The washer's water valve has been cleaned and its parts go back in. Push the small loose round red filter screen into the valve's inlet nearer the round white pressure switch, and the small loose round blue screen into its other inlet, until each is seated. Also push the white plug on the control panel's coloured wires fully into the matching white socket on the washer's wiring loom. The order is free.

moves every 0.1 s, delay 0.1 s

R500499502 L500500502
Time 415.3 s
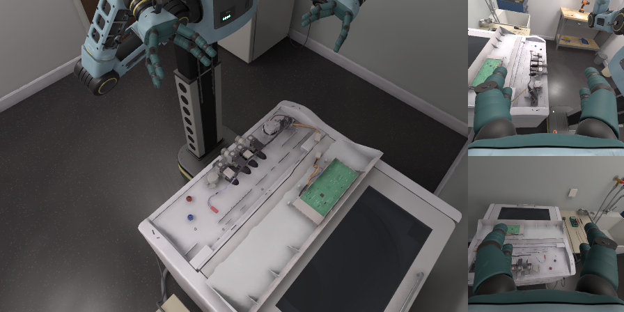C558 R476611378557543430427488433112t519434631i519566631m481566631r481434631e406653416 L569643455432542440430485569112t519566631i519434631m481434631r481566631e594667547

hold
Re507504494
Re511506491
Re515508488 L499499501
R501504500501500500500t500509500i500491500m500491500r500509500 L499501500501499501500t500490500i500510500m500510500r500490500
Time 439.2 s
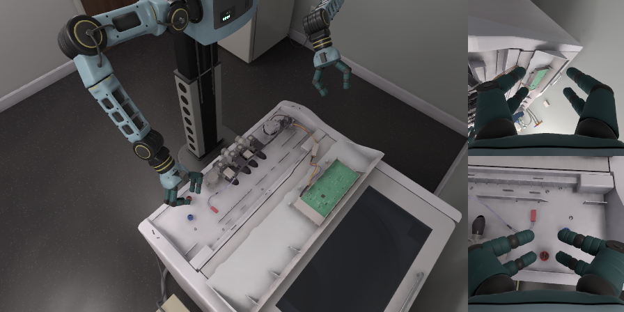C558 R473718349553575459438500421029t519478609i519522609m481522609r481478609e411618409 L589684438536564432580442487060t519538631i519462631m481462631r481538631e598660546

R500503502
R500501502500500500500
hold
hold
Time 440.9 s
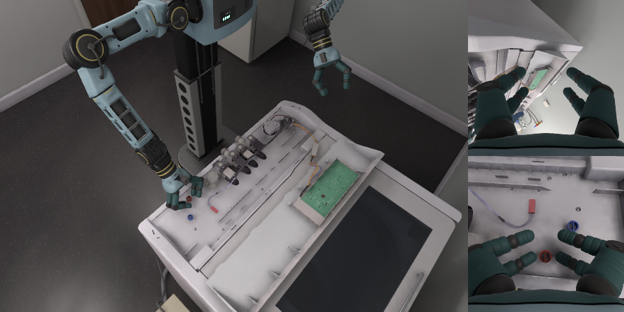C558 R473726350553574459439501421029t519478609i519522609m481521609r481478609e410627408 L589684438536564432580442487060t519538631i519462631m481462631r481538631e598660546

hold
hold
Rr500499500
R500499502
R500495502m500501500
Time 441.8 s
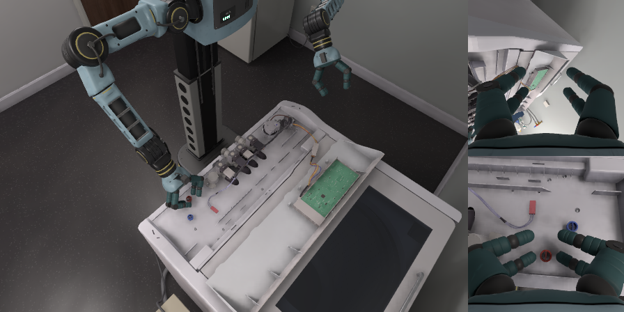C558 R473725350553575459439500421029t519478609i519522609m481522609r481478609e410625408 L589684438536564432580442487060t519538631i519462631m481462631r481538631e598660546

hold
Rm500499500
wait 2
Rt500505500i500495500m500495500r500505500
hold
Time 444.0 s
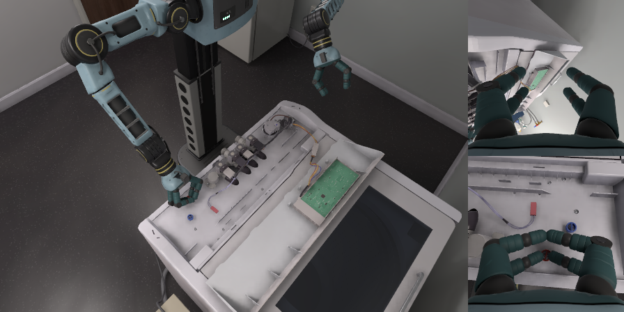C558 R473723351553574459438500421000t519494609i519507609m481511610r481488610e410624409 L589684438536564432580442487060t519538631i519462631m481462631r481538631e598660546

R502481522489504488500
R501488527485505485500
R500492528484507483500
R500493528483507482500
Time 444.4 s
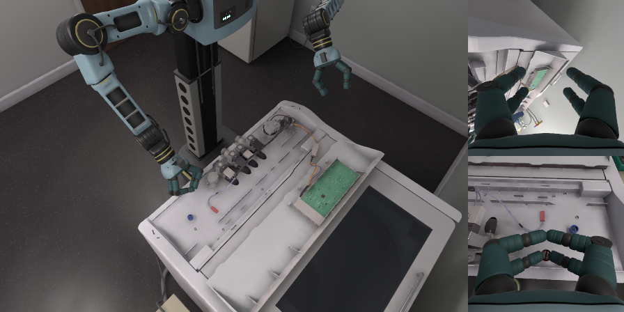C558 R474716358561558446434499424000t519494609i519507609m481511610r481488610e411617410 L589684439536564432580442487060t519538631i519462631m481462631r481538631e598660546

R500494529483507481500
R500493530483506481500
R501494531483506481500
R502495533484503481500
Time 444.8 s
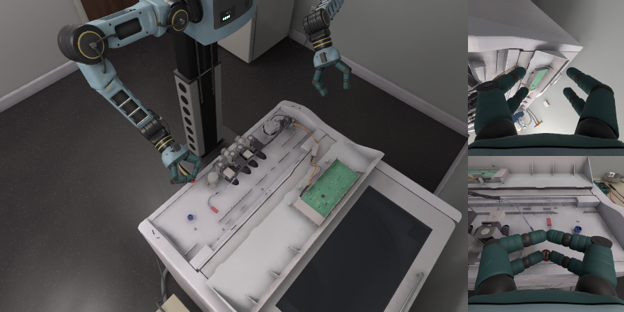C558 R474714365565537434429499429000t519494609i519507609m481511610r481488610e410622409 L589684438536564432580442487060t519538631i519462631m481462631r481538631e598660546

R503498535484500481500
R503500537485494482500
R504503539486489482500
R504505541487486483500
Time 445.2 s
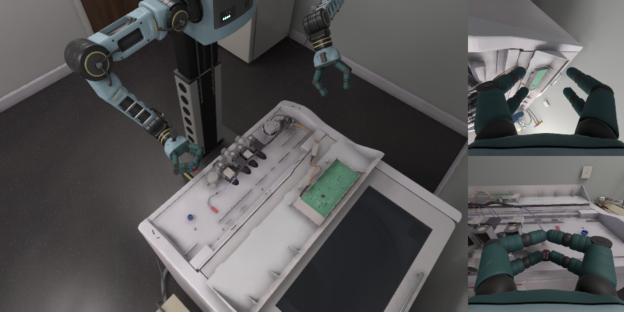C558 R475713377572509431431500427000t519494609i519507609m481511610r481488610e409637408 L589684438536564432580442487060t519538631i519462631m481462631r481538631e598660546

R504506542487485483500
R506506543487486483500
R509505543486487483500
R517503543486493483500
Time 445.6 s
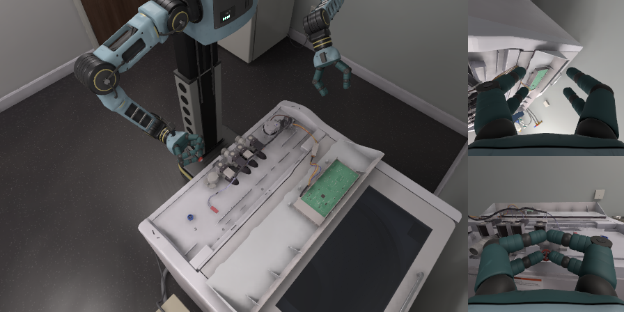C558 R477714389581488442442501419000t519494609i519507609m481511610r481488610e409647410 L589684438536564432580442487060t519538631i519462631m481462631r481538631e598660546

R525501543486500482500
R532500543486505481500
R536499542486508481500
R537498542486508481500
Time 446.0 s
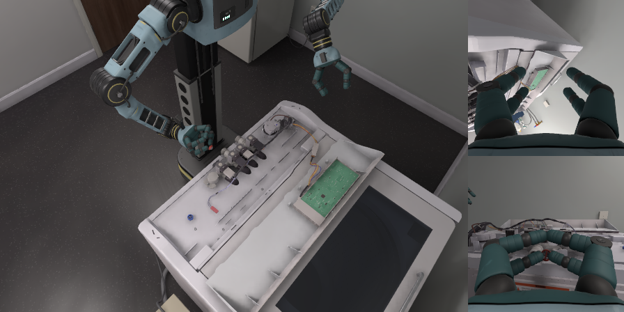C558 R485715402576463447443499418000t519494609i519507609m481511610r481488610e412664415 L589684438536565432580442487060t519538631i519462631m481462631r481538631e598660546

R536498540486508482500
R531498536488507484500
R526499530490506487500
R519499522493504490500e519526521
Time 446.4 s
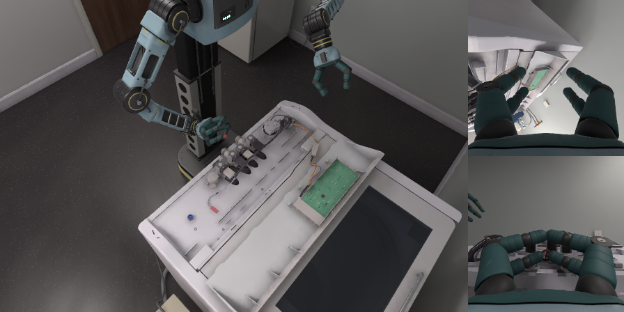C558 R496714414562442448435499424000t519494609i519507609m481511610r481488610e421682424 L589684439536564432580442487060t519538631i519462631m481462631r481538631e598660546

R513499515495503493500e512518518
R507499509497502496500e506511514
R504500506498501498500e502507511
R502500504e500504508
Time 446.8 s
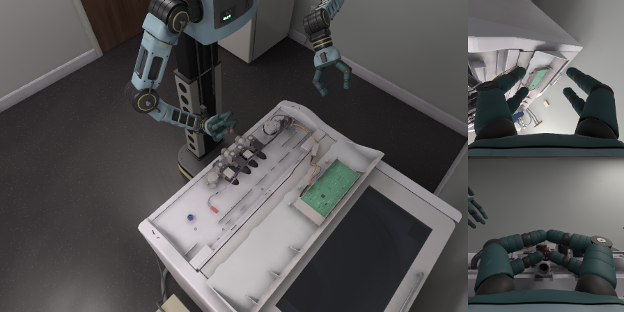C558 R501713419555434449432500426000t519494609i519507609m481511610r481488610e427689430 L589684439536564432580442487060t519538631i519462631m481462631r481538631e598660546

R501500503499500499500e499503507
hold
hold
hold
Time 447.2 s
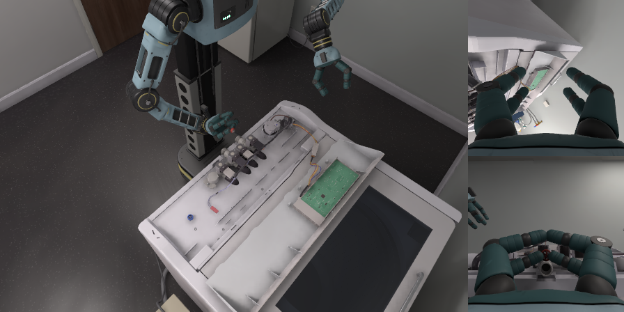C558 R501713420555433450432500426000t519494609i519507609m481511610r481488610e427690433 L589684439536564432580442487060t519538631i519462631m481462631r481538631e598660546

hold
hold
hold
R499500500
hold
hold
R500499500
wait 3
R502507500
R504515498
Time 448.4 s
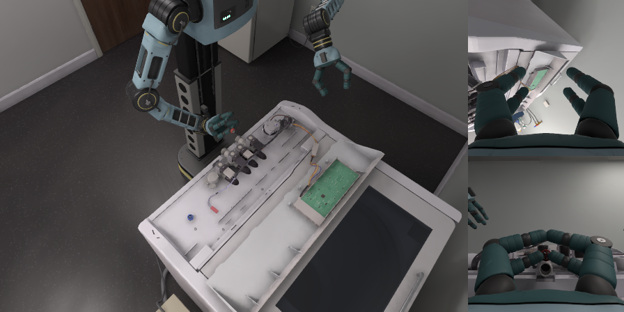C558 R501713419555433450432500426000t519494609i519507609m481511610r481488610e427690432 L589684439536564432580442487060t519538631i519462631m481462631r481538631e598660546

R507518496
R509515494
R508510495
R506505496
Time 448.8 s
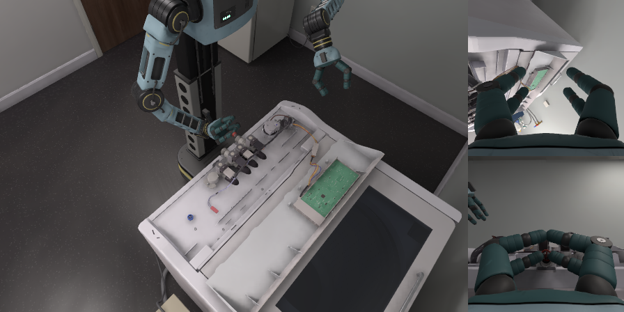C558 R504719418555433450432500426000t519494609i519507609m481511610r481488610e432693435 L589684439536564432580442487060t519538631i519462631m481462631r481538631e598660546

R504502497
R503500497
R502500498
R503499498
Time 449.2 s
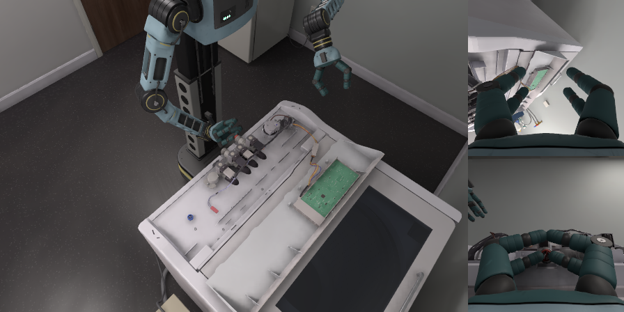C558 R505720416555433450432500426000t519494609i519507609m481511611r481489610e433694435 L589684439536564432580442487060t519538631i519462631m481462631r481538631e598660546

R503499498
R503499498
hold
R503499499
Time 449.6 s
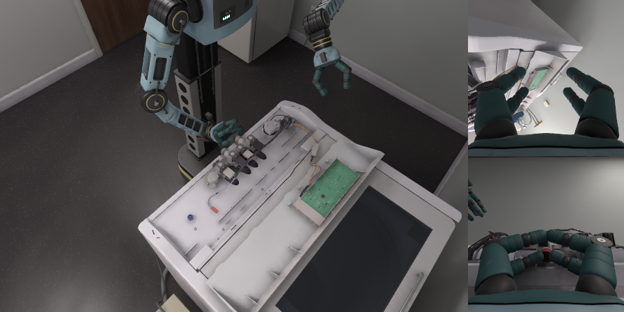C558 R506720416555433450432500426000t519494609i519507609m481511610r481489610e433694435 L589684439536564432580442487060t519538631i519462631m481462631r481538631e598660546

hold
hold
hold
R500500500500500500500
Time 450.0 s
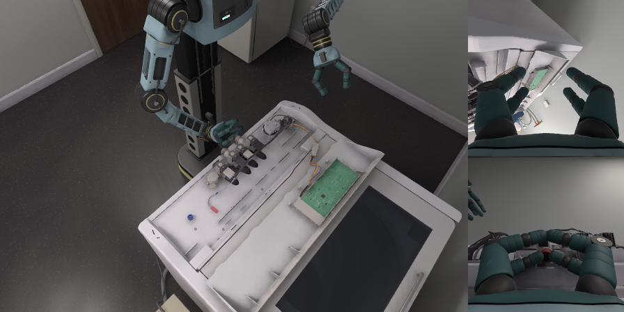C558 R506720416555433450432500427000t519494609i519507609m481511610r481489610e433694435 L589684439536564432580442487060t519538631i519462631m481462631r481538631e598660546

hold
hold
hold
hold
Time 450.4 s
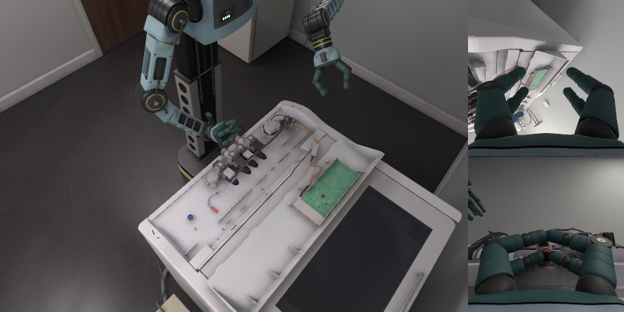C558 R506720416555433450432500427000t519494609i519507609m481511610r481489610e433694435 L589684439536564432580442487060t519538631i519462631m481462631r481538631e598660546

Rt500497500i500502499m500499498r500501498
Rt500491501i500507500m500503499r500496499
Rt500490500i500509500m500506499r500494499
R500500501t500492500r500494500
Rm500506501r500494501
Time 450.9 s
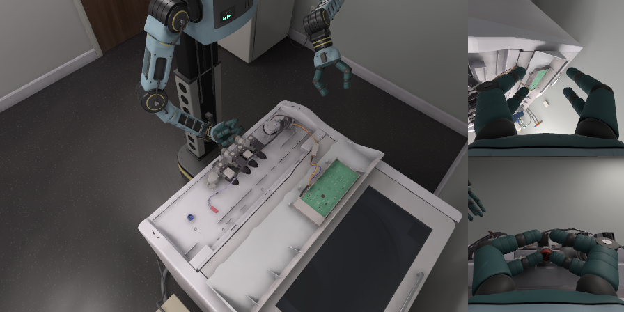C558 R506720416555433450432500427014t519484609i519515609m481515608r481485608e433694435 L589684439536564432580442487060t519538631i519462631m481462631r481538631e598660546

Ri500502500m500505501
Rr500499500
R499499501m500501500
R497499503m500499500r500501500
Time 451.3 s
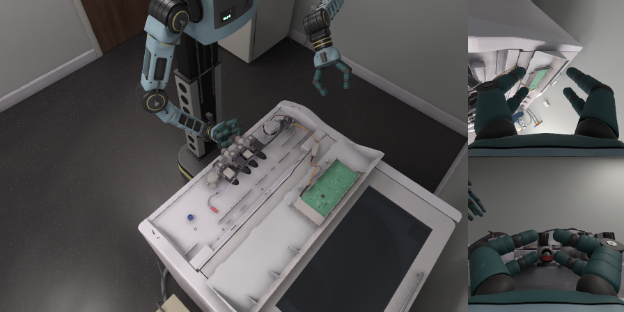C558 R506720416555433450432500427018t519483609i519517609m481519609r481482609e433694435 L589684439536564432580442487060t519538631i519462631m481462631r481538631e598660546

R495499505
R494499505
Rm500499500
R497499502
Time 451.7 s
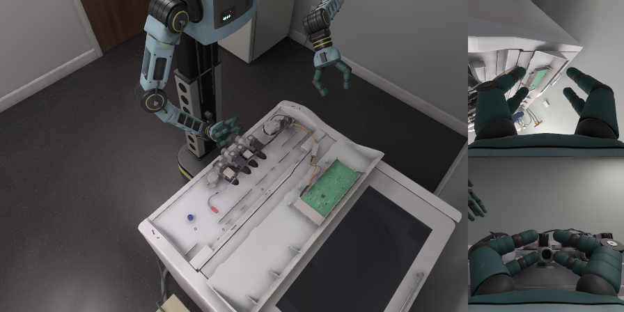C558 R505720417555433450432500427018t519483609i519517609m481518609r481483609e432694435 L589684439536564432580442487060t519538631i519462631m481462631r481538631e598660546

hold
hold
hold
hold
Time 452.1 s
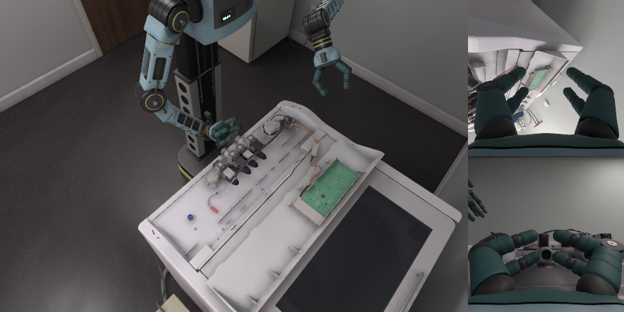C558 R504720417555433450432500427018t519483609i519517609m481517609r481483609e432694435 L589684439536564432580442487060t519538631i519462631m481462631r481538631e598660546

hold
hold
hold
hold
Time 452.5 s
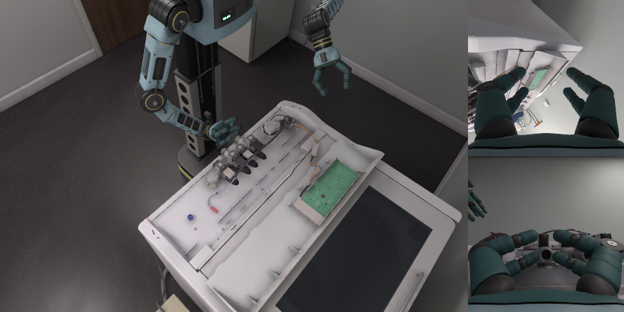C558 R504720417555433450432500427018t519483609i519517609m481517609r481483609e432694435 L589684439536564432580442487060t519538631i519462631m481462631r481538631e598660546

hold
hold
hold
hold
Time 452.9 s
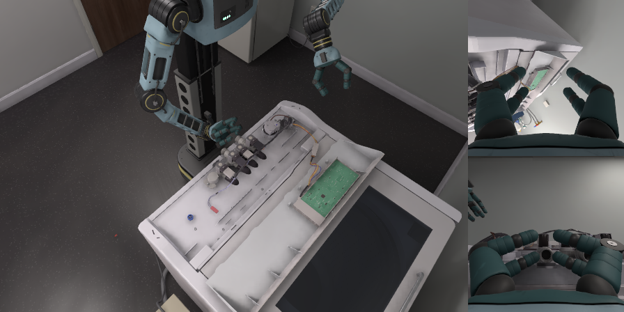C558 R504720417555433450432500427018t519483609i519517609m481517609r481483609e432694435 L589684439536564432580442487060t519538631i519462631m481462631r481538631e598660546

hold
hold
hold
hold
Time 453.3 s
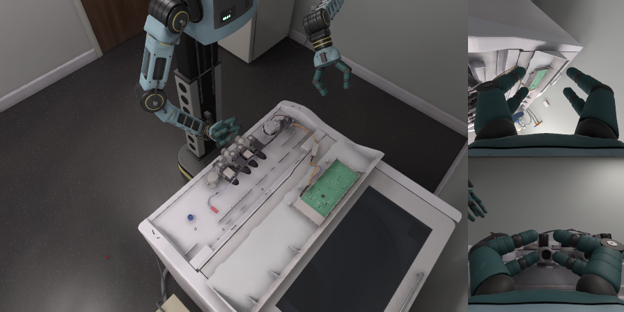C558 R504720417555433450432500427018t519483609i519517609m481517609r481483609e432694435 L589684439536564432580442487060t519538631i519462631m481462631r481538631e598660546

hold
hold
hold
hold
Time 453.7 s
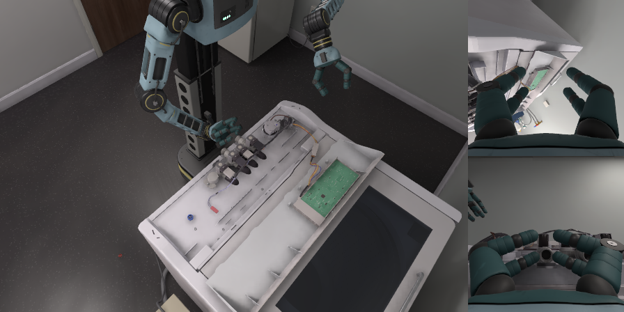C558 R504720417555433450432500427018t519483609i519517609m481517609r481483609e432694435 L589684439536564432580442487060t519538631i519462631m481462631r481538631e598660546

hold
hold
hold
hold
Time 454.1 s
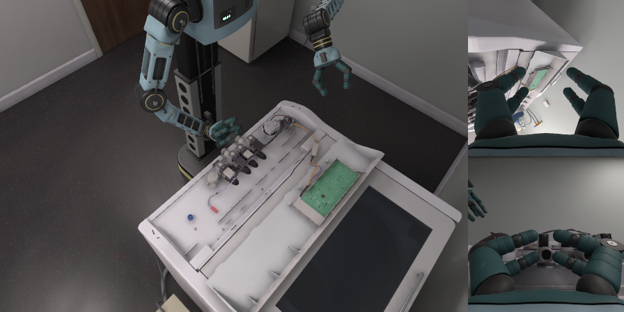C558 R504720417555433450432500427018t519483609i519517609m481517609r481483609e432694435 L589684439536564432580442487060t519538631i519462631m481462631r481538631e598660546

hold
hold
hold
hold
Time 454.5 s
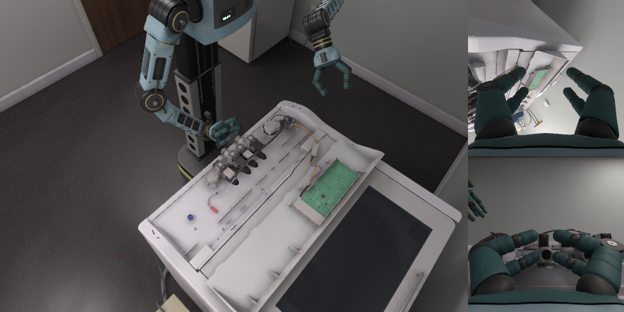C558 R504720417555433450432500427018t519483609i519517609m481517609r481483609e432694435 L589684439536564432580442487060t519538631i519462631m481462631r481538631e598660546

hold
hold
hold
hold
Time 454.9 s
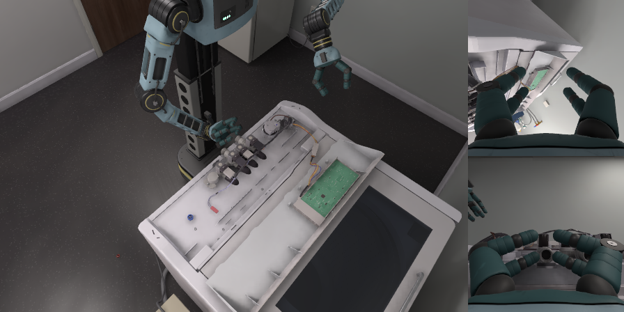C558 R504720417555433450432500427018t519483609i519517609m481517609r481483609e432694435 L589684439536564432580442487060t519538631i519462631m481462631r481538631e598660546

hold
hold
hold
hold
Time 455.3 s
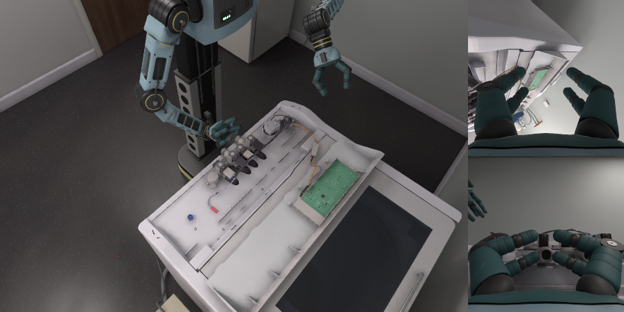C558 R504720417555433450432500427018t519483609i519517609m481517609r481483609e432694435 L589684439536564432580442487060t519538631i519462631m481462631r481538631e598660546

hold
hold
hold
hold
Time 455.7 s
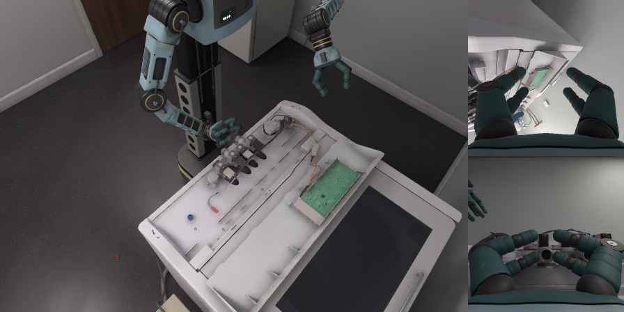C558 R504720417555433450432500427018t519483609i519517609m481517609r481483609e432694435 L589684439536564432580442487060t519538631i519462631m481462631r481538631e598660546

hold
hold
hold
hold
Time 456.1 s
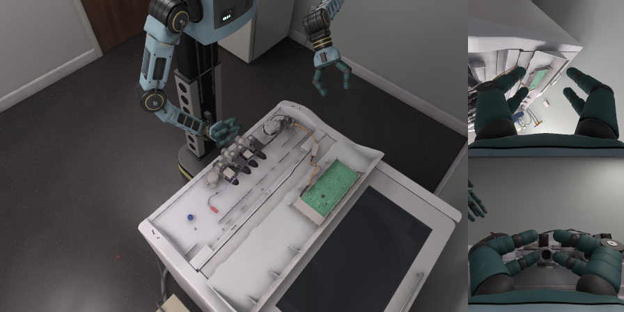C558 R504720417555433450432500427018t519483609i519517609m481517609r481483609e432694435 L589684439536564432580442487060t519538631i519462631m481462631r481538631e598660546

hold
hold
hold
hold
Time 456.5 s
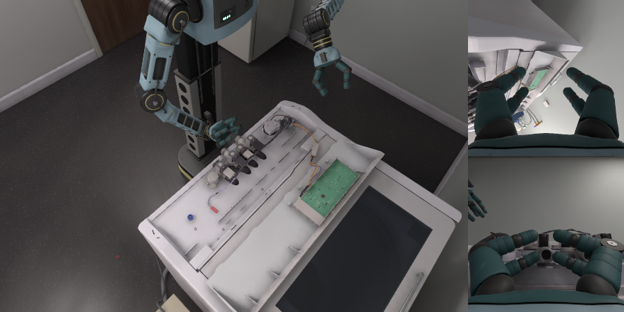C558 R504720417555433450432500427018t519483609i519517609m481517609r481483609e432694435 L589684439536564432580442487060t519538631i519462631m481462631r481538631e598660546

hold
hold
R490504504503500503500t500491501i500509501m500509501r500491501
R480510507506500507500t500480511i500522512m500521512r500479512
R473519508510500511500t500475520i500524521m500524521r500477521
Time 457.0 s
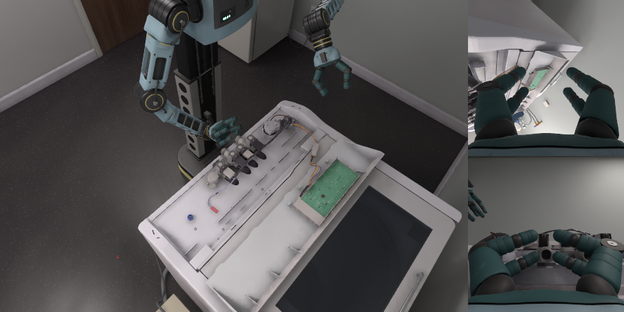C558 R503720417556435449432500427026t519478610i519520610m481521610r481479610e430693435 L589684439536564432580442487060t519538631i519462631m481462631r481538631e598660546

R473526506513500514500t500480519
R476533501515500517500i500513511m500513511r500487511
R480537497516500518500t500496504
R483540495517500519500
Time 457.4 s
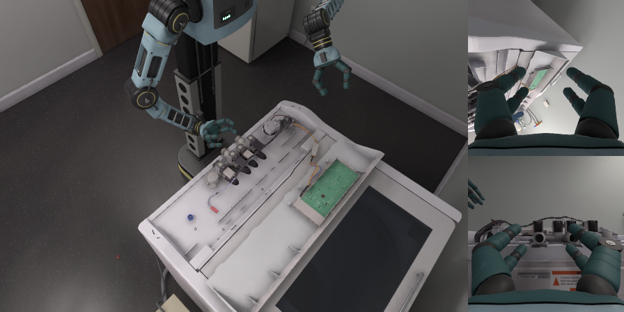C558 R496728419563449442432500426071t519455630i519542629m481542629r481458629e424691436 L589684439536564432580442487060t519538631i519462631m481462631r481538631e598660546

R484540494517500519500
R484541494517500519500
R485540495517500519500
R485539497517500519500
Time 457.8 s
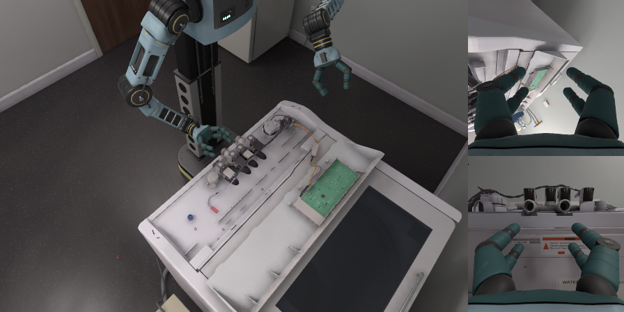C558 R490743416572478434432500426077t519454631i519546631m481546631r481454631e419687436 L589684439536564432580442487060t519538631i519462631m481462631r481538631e598660546

R485538500517500519500
R485537502517500519500
R485536505517500519500
R485535506517500519500
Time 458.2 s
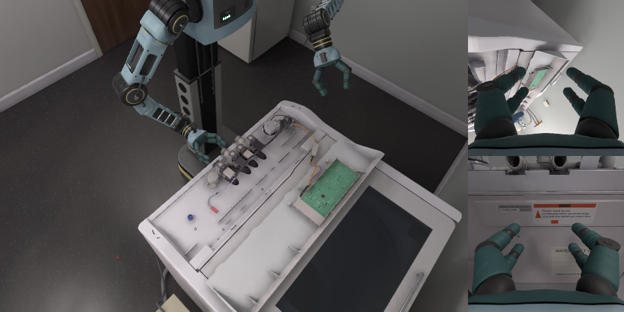C558 R486755416574503433433500426077t519454631i519546631m481546631r481454631e417685435 L589684439536564432580442487060t519538631i519462631m481462631r481538631e598660546

R485535507517500519500
R485535507517500519500
R485535508517500519500
R486535507517500519500
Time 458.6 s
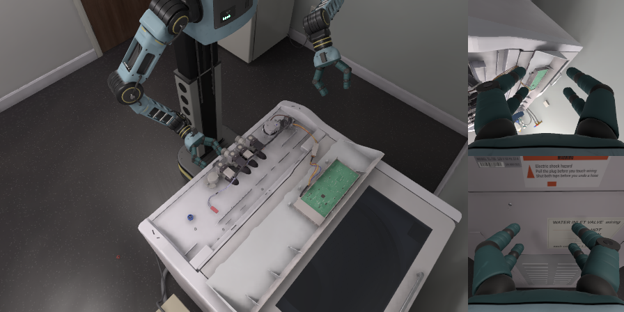C558 R482767418570530436433500426077t519454631i519546631m481546631r481454631e414683433 L589684439536564432580442487060t519538631i519462631m481462631r481538631e598660546

R486534507517500519500
R486534507517500519500e502496491
R487533507517500518500
R488530506515500516500
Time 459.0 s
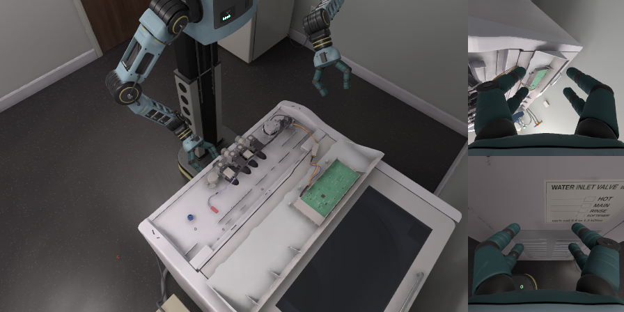C558 R476781420560559445432500426077t519454631i519546631m481546631r481454631e414681431 L589684439536564432580442487060t519538631i519462631m481462631r481538631e598660546

R490524504512500513500
R492517504509500510500
R495512503506500507500
R497507502504500504500
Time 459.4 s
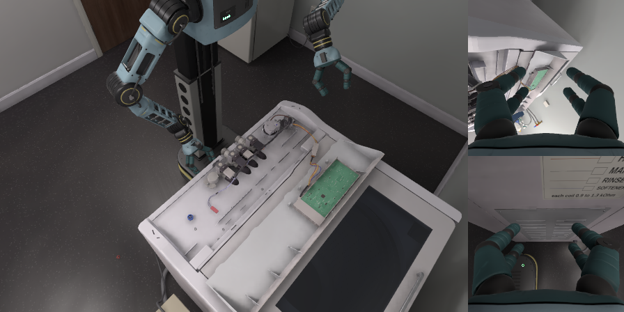C558 R473788422551572453432500426077t519454631i519546631m481546631r481454631e415681430 L589684438536564432580442487060t519538631i519462631m481462631r481538631e598660546

R498505501502500503500
hold
R499501501501500501500
hold
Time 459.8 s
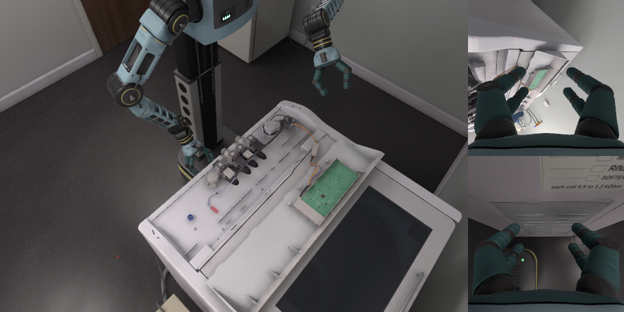C558 R473791422548576456432500426077t519454631i519546631m481546631r481454631e415681429 L589684439536564432580442487060t519538631i519462631m481462631r481538631e598660546

hold
hold
R497501500503500504500
R494502499506500508500
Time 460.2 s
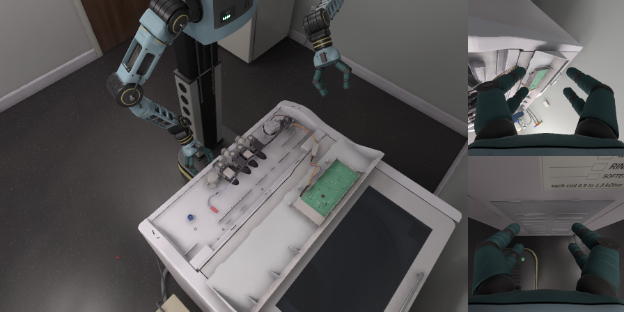C558 R472791422547577457432500426077t519454631i519546631m481546631r481454631e415681429 L589684439536564432580442487060t519538631i519462631m481462631r481538631e598660546

R490504497510500512500
R488504497513500515500
R486505496516500517500
R486505497517500517500e513486471
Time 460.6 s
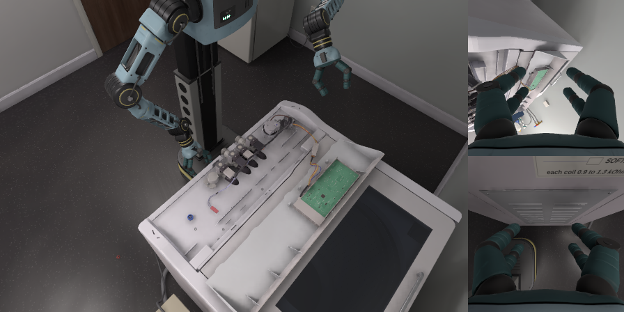C558 R469792421537586465432499426077t519454631i519546631m481546631r481454631e415678426 L589684439536564432580442487060t519538631i519462631m481462631r481538631e598660546

R488504497515500516500e518487470
R490503497512500514500e522489471
R491502498509500511500e521491477
R493502499507500507500e518493482
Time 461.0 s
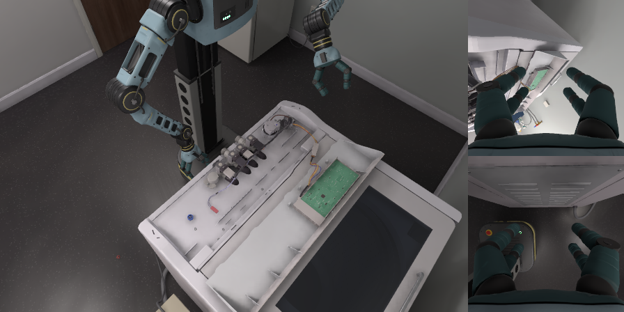C558 R465794421522596480432500426077t519454631i519546631m481546631r481454631e420675417 L589684438536564432580442487060t519538631i519462631m481462631r481538631e598660546

R495501499504500505500e513495487
Re509497491
R498500500501500502500
R499500500501500501500
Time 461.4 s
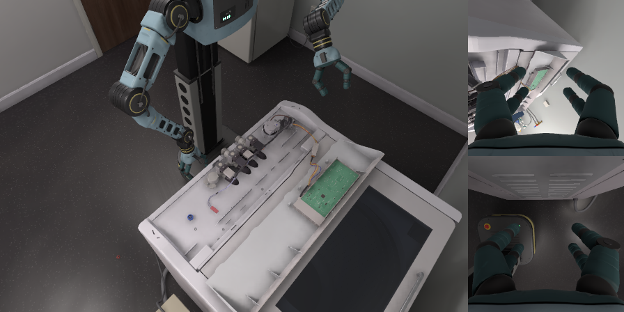C558 R464795420517597485432500426077t519454631i519546631m481546631r481454631e425673412 L589684438536564432580442487060t519538631i519462631m481462631r481538631e598661546

hold
hold
hold
R487495501500498501500e500492495
